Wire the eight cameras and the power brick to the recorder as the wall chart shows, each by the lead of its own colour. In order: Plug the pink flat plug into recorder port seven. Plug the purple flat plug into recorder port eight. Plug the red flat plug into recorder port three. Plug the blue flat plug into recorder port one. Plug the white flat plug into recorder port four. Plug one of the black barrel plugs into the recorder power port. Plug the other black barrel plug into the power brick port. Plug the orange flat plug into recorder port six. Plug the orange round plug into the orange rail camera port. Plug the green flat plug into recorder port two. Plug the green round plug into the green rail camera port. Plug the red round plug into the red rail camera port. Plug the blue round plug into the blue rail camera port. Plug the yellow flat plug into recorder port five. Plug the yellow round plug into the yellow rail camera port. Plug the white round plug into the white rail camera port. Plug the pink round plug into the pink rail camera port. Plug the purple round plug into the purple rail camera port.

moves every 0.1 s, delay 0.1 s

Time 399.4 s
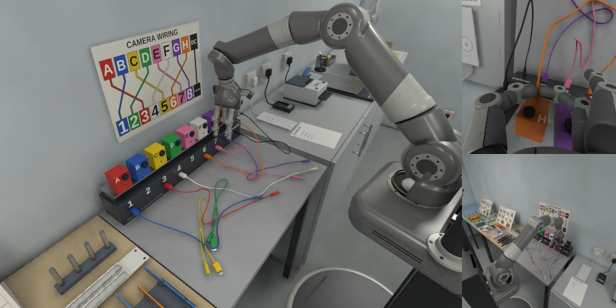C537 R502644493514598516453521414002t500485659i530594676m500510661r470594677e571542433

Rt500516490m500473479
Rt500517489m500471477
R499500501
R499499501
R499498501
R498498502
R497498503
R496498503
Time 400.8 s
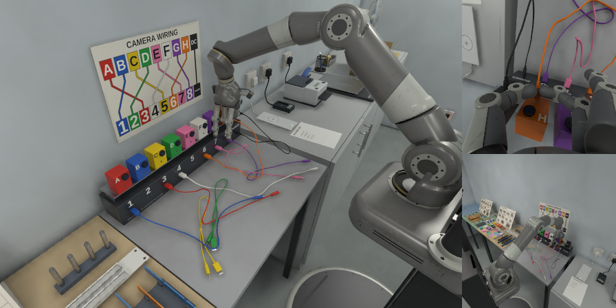C537 R502644494514598516454521414002t500485659i530594676m500510661r470594677e571542433

hold
R496499502500505499500
R497498500499507498500
hold
R496499502499505499500
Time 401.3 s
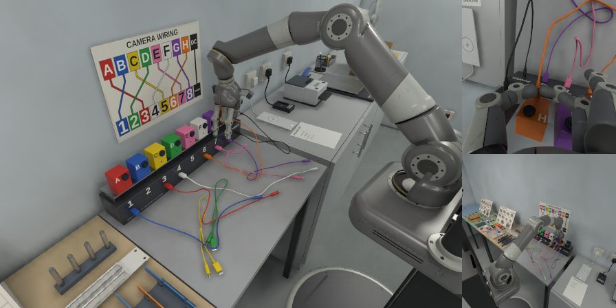C537 R502643493515598516452521415001t500485659i530594676m500510661r470594677e570542433

R495499503
R494499503
R493499504
hold
R493499504
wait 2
R496499502
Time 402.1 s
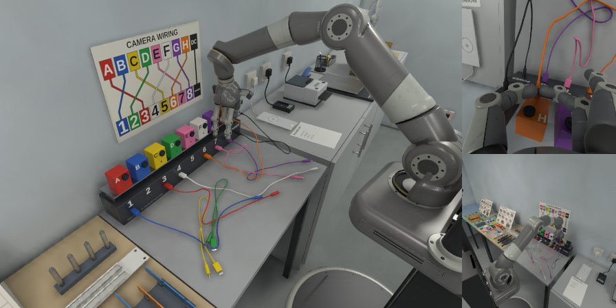C537 R502644493514598516452521415001t500485659i530594676m500510661r470594677e570542433

R499499499499504498500
R502499497499502499500
R504499495500500500500
R507500494500499499500
R510501494499500498500t500514490i500498501m500476483r500499500
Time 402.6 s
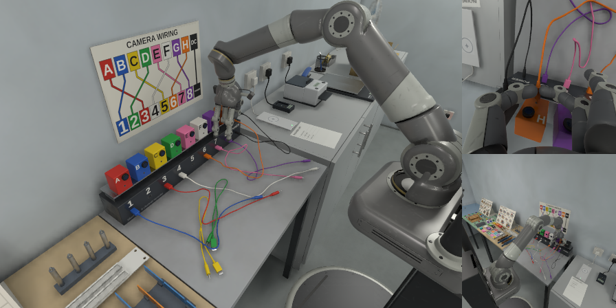C537 R504643491514598517453521414001t500485659i530594676m500510661r470594677e572539432

R507501497498501498500t500511492i500495502m500481487r500496502
Rt500508495i500496502m500485491r500496501
Ri500499501r500499500
R500500500500500500500i500502499r500502499
hold
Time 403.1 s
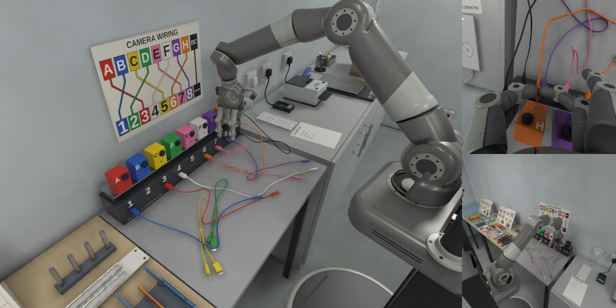C537 R506644490516598515453521414002t500485659i530592677m500510661r470592677e573539432

hold
R499501502501499503500
R497503504502499505500
R496502504502500503500t500509494i500501500m500484490r500501499
R495500503m500485491
R495500502i500501500
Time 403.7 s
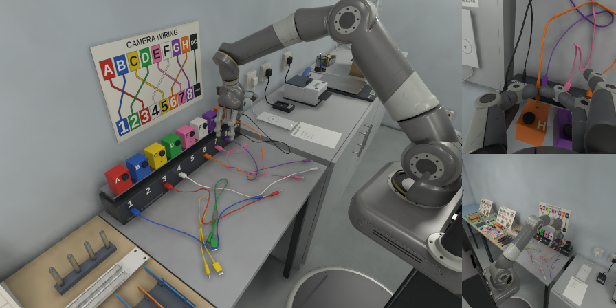C537 R504645492511598518453521414002t500485659i530594676m500510661r470593676e574539432

R496500503r500501500
R497500503t500508495
R497500502
Rt500510494m500483489
Rt500512492m500480486
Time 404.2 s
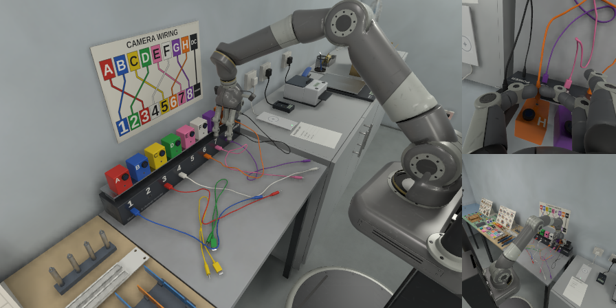C537 R503645493511598517452521414002t500485659i530594676m500510661r470595676e573540433

Rt500513491m500478484
Rt500515490m500475482
Rt500517489m500473480
Rt500517488m500472479
hold
R500500500
R503500497
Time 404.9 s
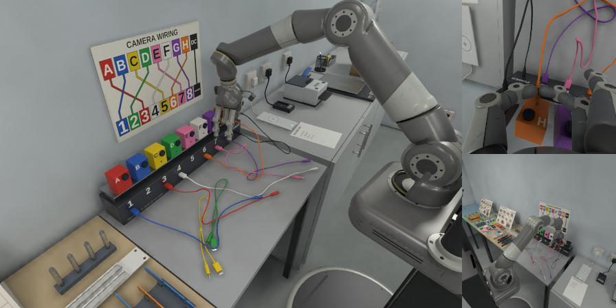C537 R503645493511598518453521414001t500485659i530594676m500510661r470594676e573540432

R504500496
R503499496t500514491i500499501m500476483r500498501e505497501
R504497496500500501500t500511493i500495502m500481487r500495502
R506497496501499501500t500508495i500496502m500485491r500496502
R505498497i500498500r500499500
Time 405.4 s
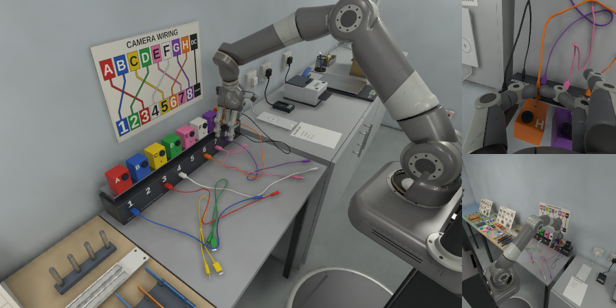C537 R505644491510598519453521414002t500485659i530591678m500510661r470591678e576537431

R502499498500500500500i500502499r500502499
hold
hold
hold
R497501502
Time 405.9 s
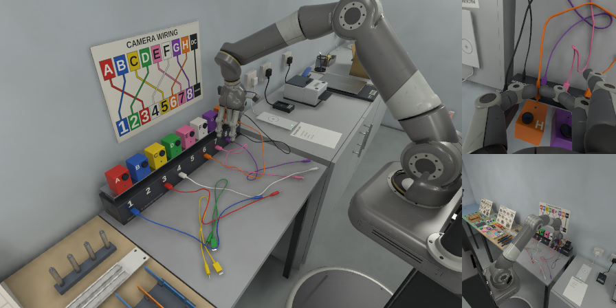C537 R506644490510598519453521414002t500485659i530593677m500510661r470593677e576536431

R495501504499501500500i500502499r500502499
R495501505
R496500504
R496500503
R496500503
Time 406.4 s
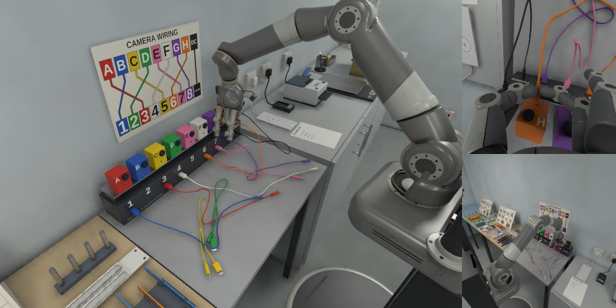C537 R503644492510598517452520415002t500485659i530594676m500510661r470594676e574539433

R496500503
R497500502
R498500501t500509494m500484489
Rt500511493m500481488
Rt500513492m500479486
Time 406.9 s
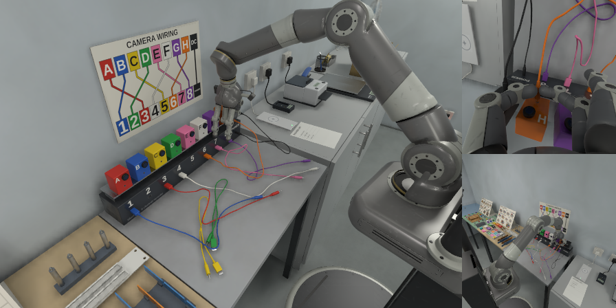C537 R502644493510598518452520415002t500485659i530594676m500510661r470594676e573540433

Rt500514490m500477483
Rt500516489m500474481
Rt500518488m500472479
hold
R502500498
R505500496
R504500496
R501499498t500514491i500498501m500476483r500499501
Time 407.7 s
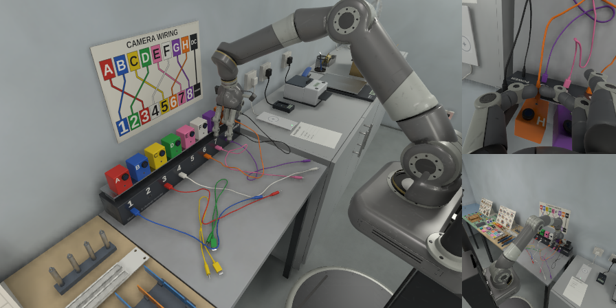C537 R503644492510598518452520415001t500485659i530594676m500510661r470594676e574539433

R503499497498500496500t500511493i500495502m500481487r500495502
R507499495497499493500t500508495i500496502m500485491r500496502
R505499497t500509494i500499500m500484489r500499501
R502500498499500498500t500511493i500502499m500481488r500502499
Rt500508495i500502499m500485491r500501499
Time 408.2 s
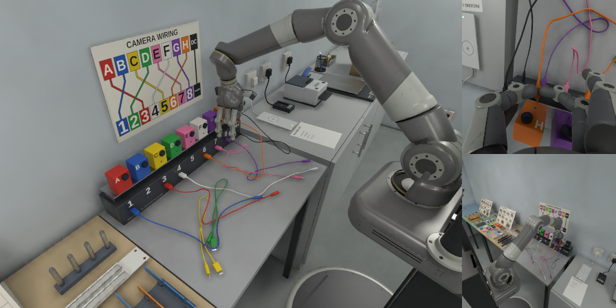C537 R506644490516598515454521414002t500485659i530591677m500510661r470592678e573540432

Rr500501499
Ri500502500
Rr500502499
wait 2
R499501503502500504500
R498501506503500506500
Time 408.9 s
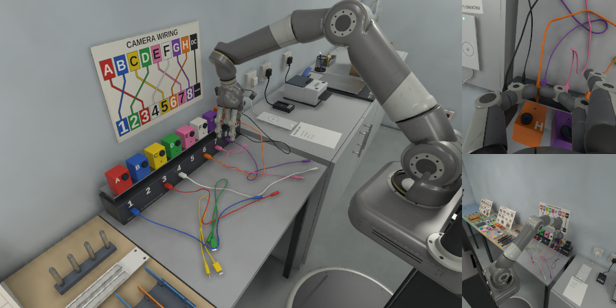C537 R505644491514598516454521414002t500485659i530594677m500510661r470594676e573539432

R498500505502500504500t500509494i500500499m500484489
R496500504m500485490
R496500503t500508495
R497499503m500485491
R497499503
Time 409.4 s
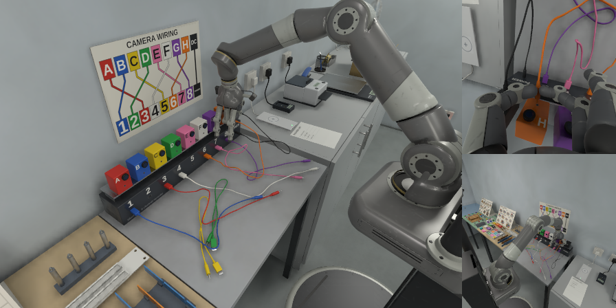C537 R503644493511598518453521414002t500485659i530594676m500510661r470594676e574540433

R497500502
R497500502t500510494m500483489
Rt500512493m500480487
Rt500513491m500478484
Rt500515490m500475482
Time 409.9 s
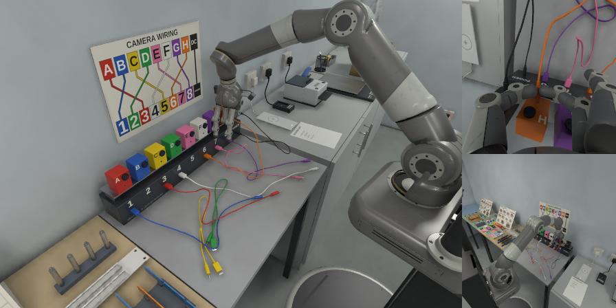C537 R502644493511598518453521414002t500485658i530594676m500510661r470594676e573540433

Rt500517489m500473480
R500500502t500517488m500472478
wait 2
R499498502
R498498503
hold
R497499504
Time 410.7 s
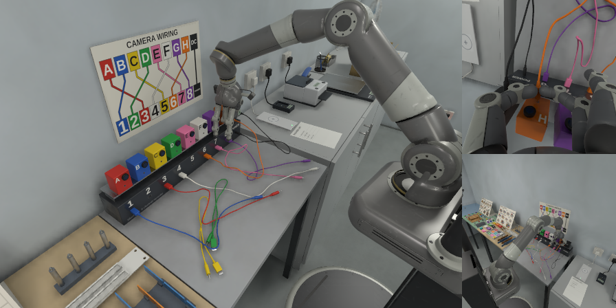C537 R502644494511598517453521414002t500485658i530594676m500510661r470594676e573541433

R496499505
R496499505
R495499505
hold
hold
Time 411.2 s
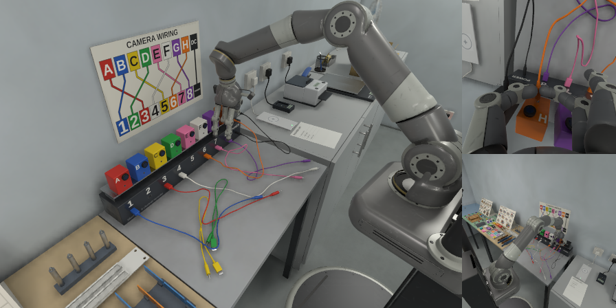C537 R502644494511598517453521414002t500485658i530594676m500510661r470594676e572541434

hold
R498499503
R499499502t500513492m500477485
Rt500505498m500492496
Rt500499500m500501500
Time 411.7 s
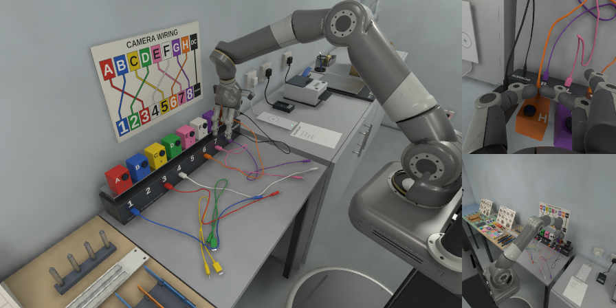C537 R502644494511598518454521414002t500485658i530594676m500510661r470594676e573541433

R499499502t500498500m500502500
Rt500496500m500503500
Rt500495500m500504500
Rt500494500i500514493m500508499r500507497
Rt500497499i500520489m500508498r500517491
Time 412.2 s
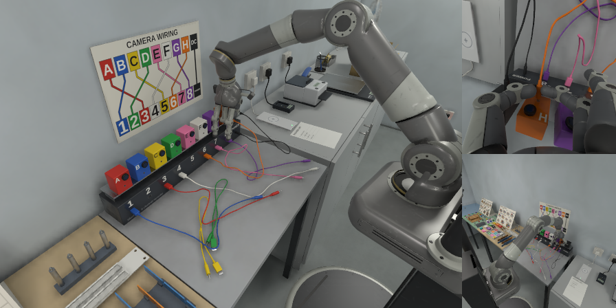C537 R502644494511598518454521414009t500482658i530594676m500515662r470594676e573541433

Rm500505498r500524486
Ri500515489m500501499r500530478
R499500500499502501500i500512491m500498500r500524481
R501500498497502507500i500510493r500517484
R502500495496502514500r500511488
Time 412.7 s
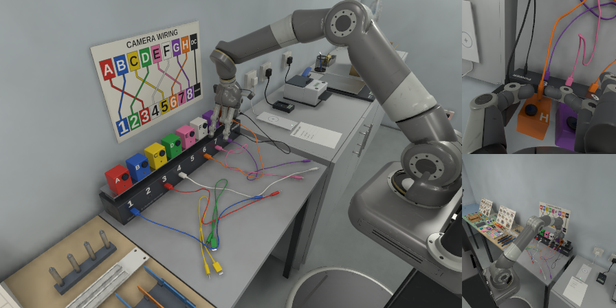C537 R501644494509598517453519414017t500479657i530620661m500520660r470628654e575539434

R504499494495502517500i500502498r500503497
R505499494495502518500r500494507
R504500495495502518500i500503497r500492509
R505501495495502517500r500492508
R505503496497501511500i500505496
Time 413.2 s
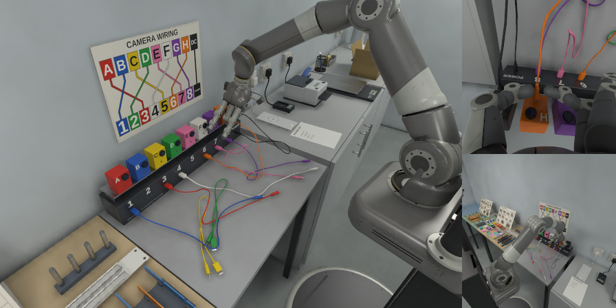C537 R503644491478597510447497415016t500479657i530621661m500519660r470628654e593531437

R504505496i500505496r500498501
R502504497i500503497r500502498
hold
hold
Rt500504500i500502498m500496500r500503497
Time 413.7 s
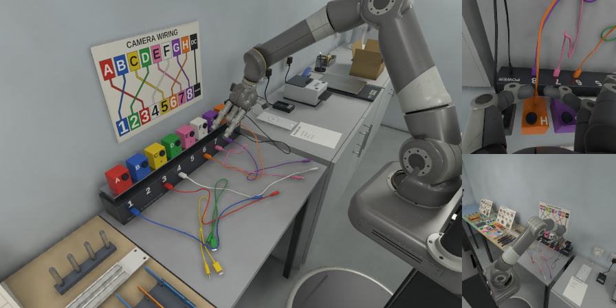C537 R504645490472596508447492416016t500479658i530622659m500519660r470622659e596531437

Rt500505500m500495500
Rm500495500
R500500500t500504500m500495500
Rt500503500m500495500
Rt500503500m500495500
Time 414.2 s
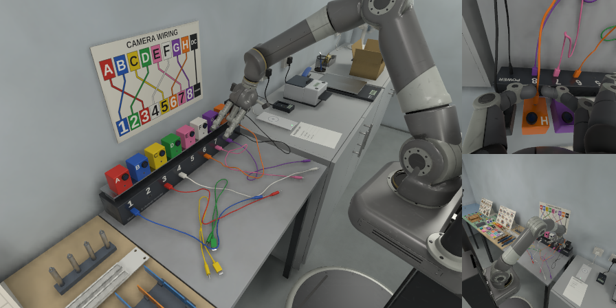C537 R504645490472596508447492416004t500484658i530622659m500512660r470621660e596531438

Rt500504500m500495500
Rt500504500
Rt500500499m500499500
R499498500t500503498i500501499m500493496r500502498
R499496500t500504497i500499501m500492495r500499500
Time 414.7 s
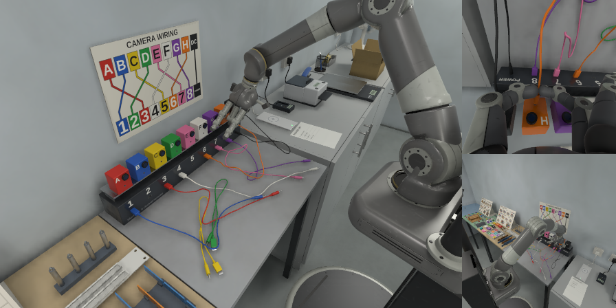C537 R504645490472596508447492416000t500486658i530622659m500509661r470621660e596531437

R498497501t500505497i500498502m500491495r500499501
R497499502i500498501r500499500
R496500502t500506497i500498501m500491495r500501499
R495499503500499500500i500498501m500490495
R494499505500498500500t500507496i500494504m500490494r500495503
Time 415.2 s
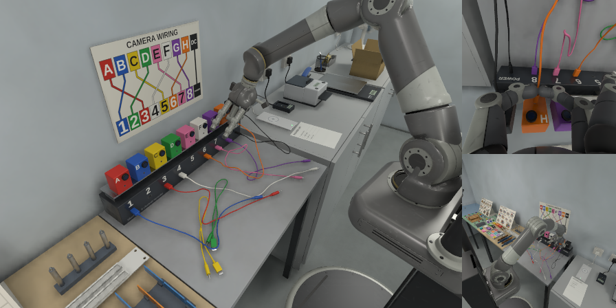C537 R503644490473596507447492415000t500486658i530618662m500507660r470618662e595531438

R492499506500498501500i500493505m500489494
R491499507501498501500r500494504
R491498507501497500500t500505498m500493497
R491498506t500503498i500501499m500495498r500501500
R490499506501498501500i500503498r500503498
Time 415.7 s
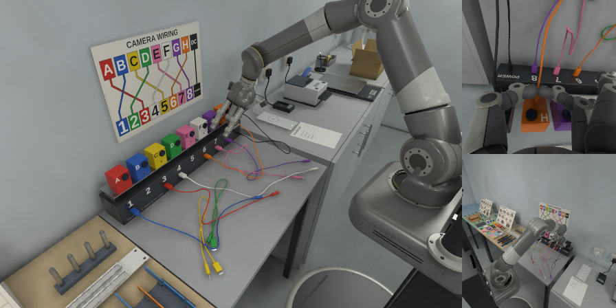C537 R502644492473596506450491414000t500486659i530612667m500508660r470612666e594533440

R491499506
Rt500504498i500504498r500502498
hold
hold
R493497503501500501500t500503498i500501499m500496498r500502499
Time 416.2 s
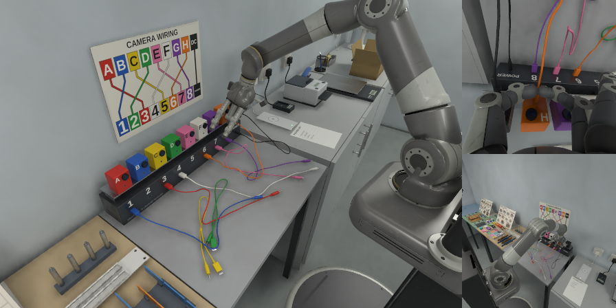C537 R502645492472596506451491413000t500486658i530617664m500508659r470615664e594533440

R496496501501501501500t500499499i500504496m500503500r500505497
R498496500500502500500t500494499i500505496m500510500r500507494
R500497499500502500500t500492499m500513501r500507494
R501497499t500492500i500504496
R502496499t500493501i500505496r500503497
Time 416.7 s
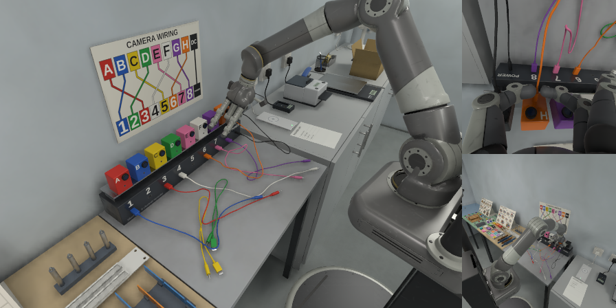C537 R502643491472596507448491415016t500479658i530620661m500518660r470621660e595532438

R503492499500501500500t500498500i500505496r500505496
R503487498i500505496
R504483496i500505496
R505482496t500501500
R504489497
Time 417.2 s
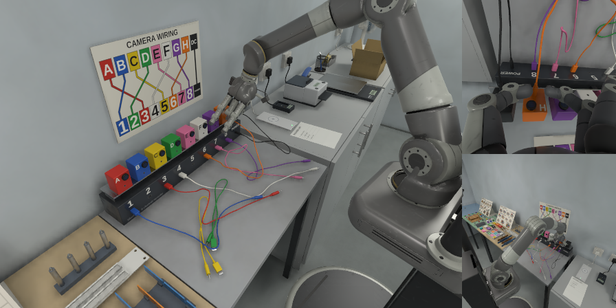C537 R504637490472596508448491415020t500477658i530624658m500521660r470623659e598528435

R502496499
hold
hold
hold
R502498495500499499500t500499500m500501500
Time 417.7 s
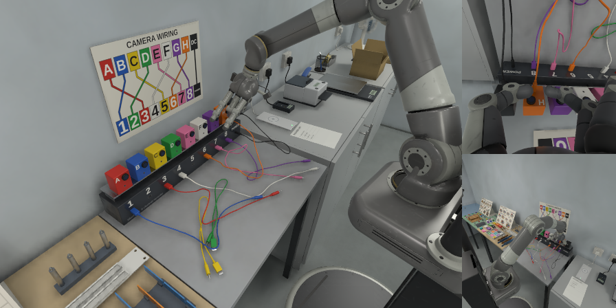C537 R504635490472596508447491415020t500477658i530625657m500521660r470623658e598527434

R505495488500498499500
R509492481500496498500
R512490476500495497500
R513488467500494496500
R513487458500491496500
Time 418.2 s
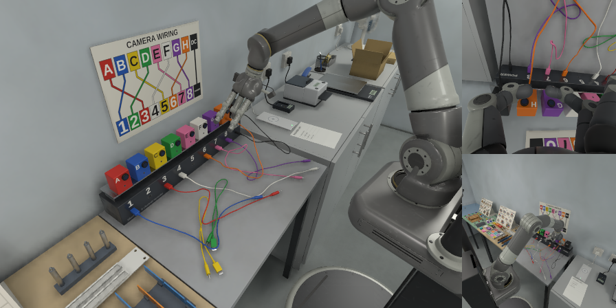C537 R509631480475597506453493412021t500476658i530625657m500521660r470623658e602521426

R508491450500485497500
R501496445499480498500
R493502443499476499500
R488506442499473500500
R486508443499472501500
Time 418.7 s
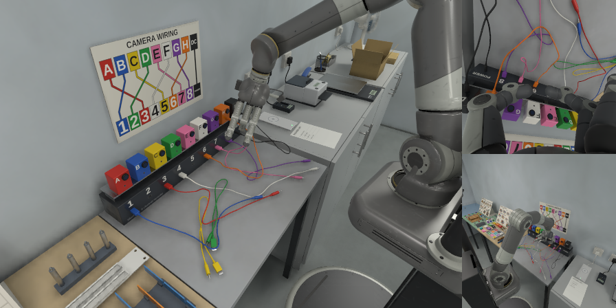C537 R510629451478597499487495401022t500476658i530625657m500521660r470623658e605515416

R485508444499472501500
R485508443499473501500
R486508443499473501500
R486511445499471501500
R485515446499470501500
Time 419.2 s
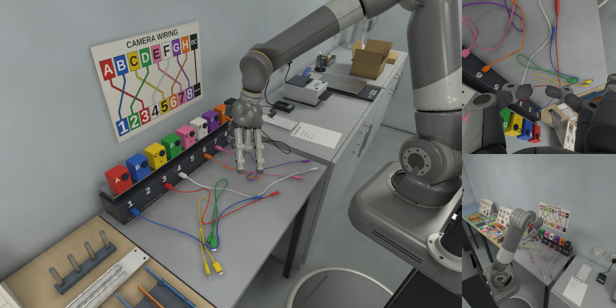C537 R502634419480597486540495408022t500476658i530625657m500521660r470623658e599517418

R484519449499468500500
R484521452500466500500
R485523455500467500500
R486523457499468500500
R486522458499470500500
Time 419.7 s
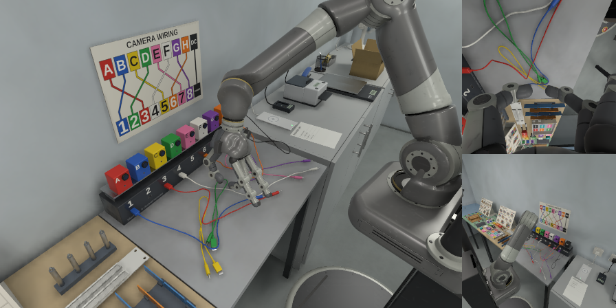C537 R494645391493597477586495450022t500476658i530625657m500521660r470623658e580530427

R487523461500471501500
R488525465500474501500e464533506
R490528471500479500500e467534506
R493529481500487500500
R496527488500495501500
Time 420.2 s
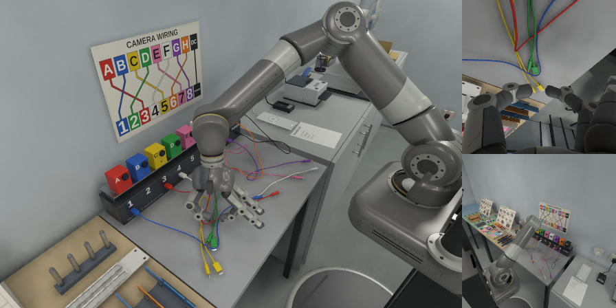C537 R488660372505597476600494497022t500476658i530625657m500521660r470623658e561547428

R498521494500499501500
R499515499500499501500
R499508500
hold
hold
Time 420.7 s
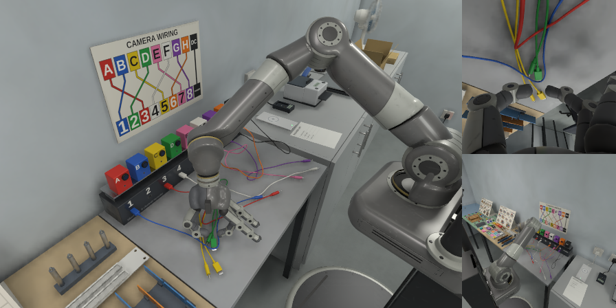C537 R487668370505597476600495500022t500476658i530625657m500521660r470623658e558551428

hold
R500500501
hold
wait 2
R501508497500500496500
R501516494500500492500e483521497
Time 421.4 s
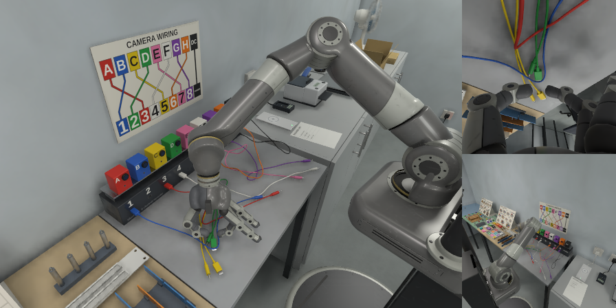C537 R487669370505597476600494500022t500476658i530625657m500521660r470623658e556552427

R500518495500500492500e484524500
R499514499500500495500e489520503
R501509500e495512503
R500505501
R500503502500500501500
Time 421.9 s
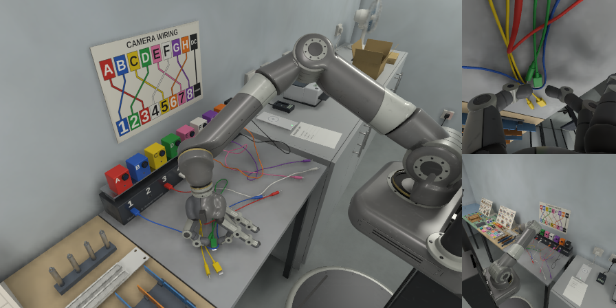C537 R487676368515596476599484500022t500476658i530625657m500521660r470623658e551561428

R500502504500500502500
R500502506500500504500
R500502507500500505500
R500503508500500505500
R500503509500500504500t500499501
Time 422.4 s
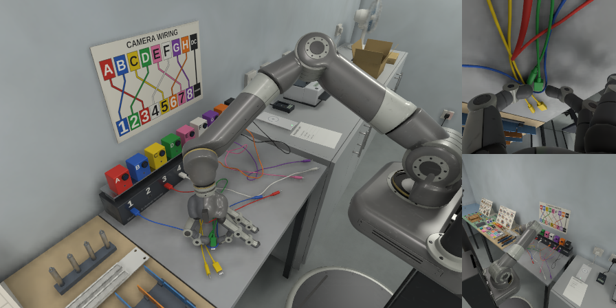C537 R487677371509597476600491500021t500477657i530625657m500521660r470623658e554559431

R500503506500500502500
hold
Rt500498503
hold
hold
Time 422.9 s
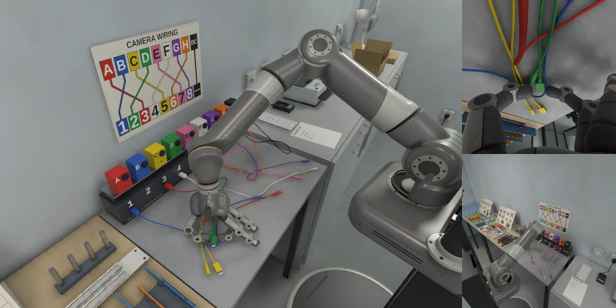C537 R487678373506597476600494501020t500478657i530625657m500521660r470623658e555559432

R500500501500501494500t500497503e493510500
R499499501500500488500t500501502m500496499r500501499e488531508
R499500501500500490500t500501500i500499501m500497499e491536514
R501500503500501494500t500504498i500496503m500493497r500499501e497525512
R502500503t500506497i500493506m500489495r500496504
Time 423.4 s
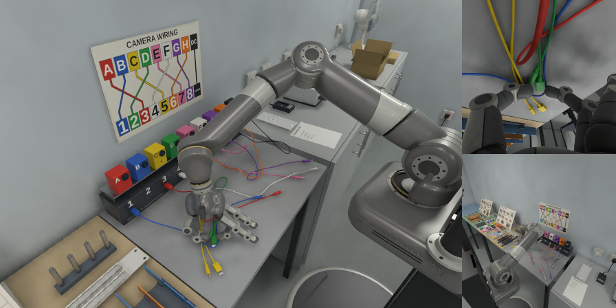C537 R487677373517596476598482500017t500478658i530625657m500519660r470623659e552570436

R501501503500500500500t500508496i500493506m500487494r500492506e501507505
R500502502500500504500t500507497i500492506r500491507
R501503501500500509500t500498502i500505495m500507504r500506495
R502504500500500510500t500495504
R502504500500500509500i500509493
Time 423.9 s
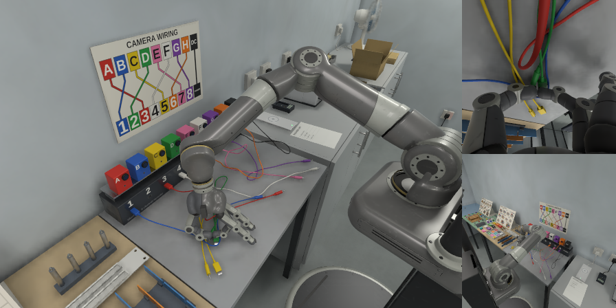C537 R487678374510597476599490500002t500484655i530618662m500510656r470619662e556570441

R501505500500500505500t500495504m500506504
R501505500m500507504
R501505500499500500500t500495504m500507505
Rm500508506
Rt500495504m500508506
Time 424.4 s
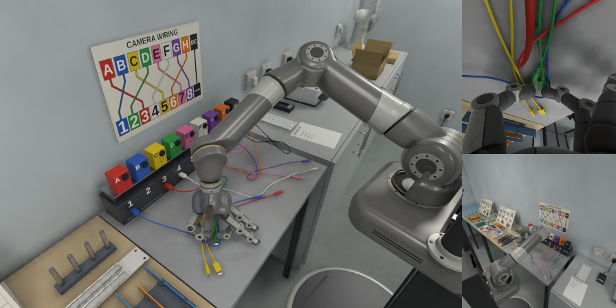C537 R487678374503597476600497500009t500482657i530625657m500514657r470624658e558569442

Rm500509506
Rm500509506
Rt500496503m500509506
Rm500509507
Rm500510507
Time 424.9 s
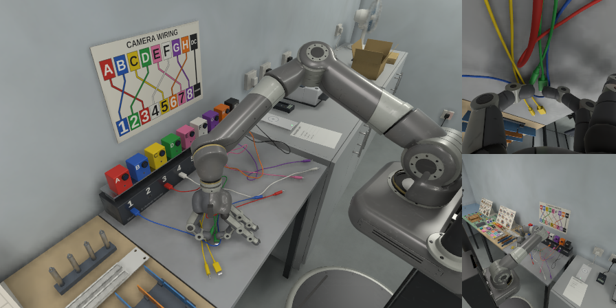C537 R487677374503597476600497500012t500480658i530625657m500516658r470624658e558569442

hold
Rm500510507
hold
Rm500511508
hold
